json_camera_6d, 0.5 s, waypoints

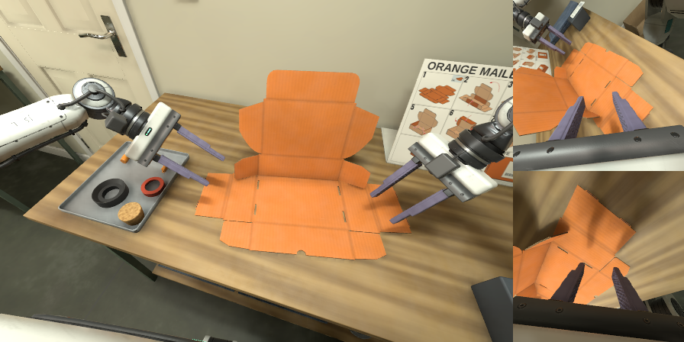R 300 79 486, -41 63 66, 36 77 -52, 58. L -107 -5 501, 77 51 38, -53 85 -6, 58. Base. Head 9 49. Camera 1297, 0 -66 -75
{"right": {"position": [0.300, 0.079, 0.486], "rotation": [0.837, -0.019, 0.547, 0.357, 0.775, -0.521], "gripper": 0.058}, "left": {"position": [-0.107, -0.005, 0.501], "rotation": [0.350, 0.151, -0.924, -0.529, 0.847, -0.062], "gripper": 0.058}, "base": [0.000, 0.000, 0.000], "head": [0.149, 0.851]}

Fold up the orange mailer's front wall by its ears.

{"right": {"position": [0.288, 0.119, 0.481], "rotation": [0.486, -0.539, 0.688, 0.848, 0.480, -0.223], "gripper": 0.058}, "left": {"position": [-0.096, 0.081, 0.494], "rotation": [0.161, 0.541, -0.825, -0.923, 0.378, 0.068], "gripper": 0.058}, "base": [0.000, 0.000, 0.000], "head": [0.148, 0.850]}
